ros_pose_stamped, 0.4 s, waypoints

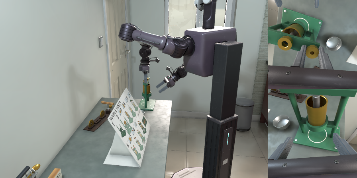R 381 123 138, 36 74 -57, 90 -44 0, 93. L 389 238 225, 1 0 -100, -87 50 -1, 27. Base. Camera -1018 1196 809, 80 -49 -36, -53 -85 -3
right_pose: {position: {x: 0.3807, y: 0.1234, z: 0.1378}, orientation: {x: -0.753, y: -0.468, z: -0.391, w: 0.246}}
right_gripper: {position: 0.0928}
left_pose: {position: {x: 0.3890, y: 0.2384, z: 0.2252}, orientation: {x: -0.500, y: 0.866, z: -0.003, w: 0.002}}
left_gripper: {position: 0.0269}
base: {forward: 0.0000, left: 0.0000, turn_left: 0.000}

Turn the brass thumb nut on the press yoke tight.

right_pose: {position: {x: 0.3810, y: 0.1235, z: 0.1377}, orientation: {x: -0.753, y: -0.468, z: -0.391, w: 0.246}}
left_pose: {position: {x: 0.3890, y: 0.2399, z: 0.2254}, orientation: {x: -0.373, y: 0.928, z: -0.001, w: 0.006}}
left_gripper: {position: 0.0419}
base: {forward: 0.0000, left: 0.0001, turn_left: 0.000}
